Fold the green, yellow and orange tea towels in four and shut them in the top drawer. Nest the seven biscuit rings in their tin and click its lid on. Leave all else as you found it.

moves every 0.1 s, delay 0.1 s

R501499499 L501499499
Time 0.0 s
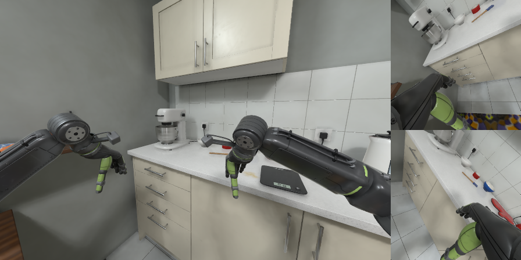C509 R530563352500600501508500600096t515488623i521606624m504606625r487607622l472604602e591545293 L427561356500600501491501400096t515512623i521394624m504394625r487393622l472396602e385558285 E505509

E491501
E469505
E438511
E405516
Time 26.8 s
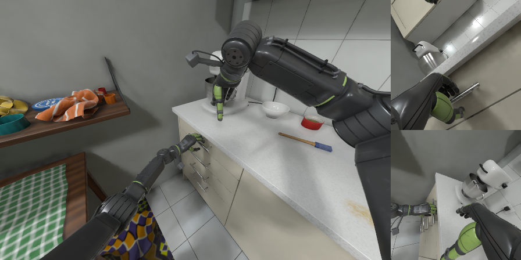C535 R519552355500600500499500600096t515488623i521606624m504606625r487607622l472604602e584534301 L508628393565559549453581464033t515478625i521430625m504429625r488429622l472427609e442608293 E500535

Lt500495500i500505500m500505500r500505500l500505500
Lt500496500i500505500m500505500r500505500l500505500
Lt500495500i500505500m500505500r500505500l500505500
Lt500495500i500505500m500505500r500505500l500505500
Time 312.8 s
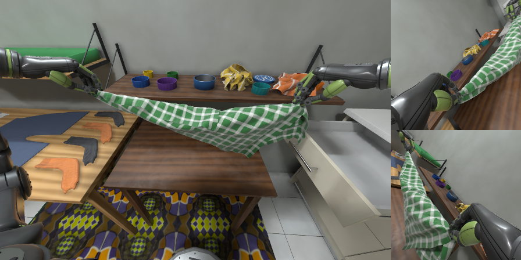C540 R574544335475591534446458573000t515538624i522549625m504550625r487547622l472549609e630554248 L419543345527591532443542429000t521445620i520431625m504457622r487446621l472444609e383577285 E510540

R498508495500500499500e502499493 L499506496500500501500
R497512493 L498510494
R497514492499500499500 L497512493499500501500
R496518491 L497515492499500501500
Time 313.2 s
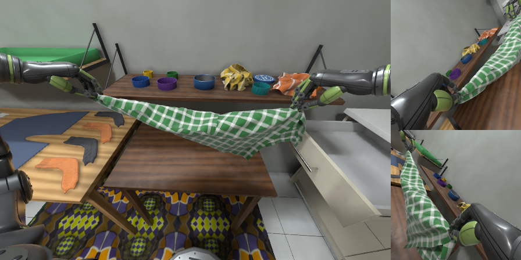C540 R573547334476591534446458573000t515538624i522549625m504550625r487547622l472549609e631554246 L419546344526591532443541429000t521445620i520431625m504457622r487446621l472444609e383580283 E510540

R496519491499500499500 L497516493499500501500e498512488
R496520490 L496517492499500501500e495510483
R495519489499500499500 L496516491499500502500e497510486
R495519490498500499500 L497517492e501513491
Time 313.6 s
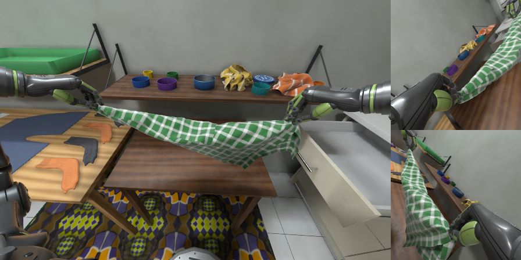C540 R571557330477592532445461574000t515538624i522549625m504550625r487547622l472549609e632557241 L417555341524592531442539428000t521445620i520431625m504457622r487446621l472444609e383585278 E510540

R496520491 L497517493498500501500e503515493
R496520492499500499500 L496517493e504514493
R496520493499500499500 L497517494498500502500e501511490
R496521495498500499500 L497518496e497508485
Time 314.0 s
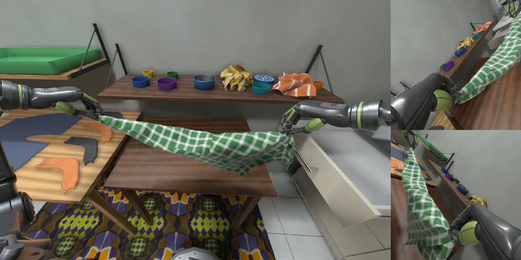C540 R569566326479593530445463575000t515538624i522549625m504550625r487547622l472549609e633558237 L415562338523593529442537427000t521445620i520431625m504457622r487446621l472444609e384592275 E510540

R496522498498500499500 L497518498499500502500e499509487
R497520503498501499500 L498519502499501502500e502510492
R498520507 L499518505498500501500
R499519511499500499500 L499518508498500501500
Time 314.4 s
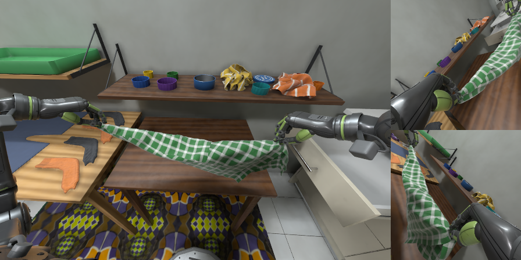C540 R568574326480594528445466576000t515538624i522549625m504550625r487547622l472549609e633560236 L414570338521594527441534427000t521445620i520431625m504457622r487446621l472444609e384596270 E510540

R500516514499500498500 L500515510499500501500
R501514516498501498500 L500514512499500501500
R501513517 L501513513499500501500
R501512518499501499500 L501511514499500501500
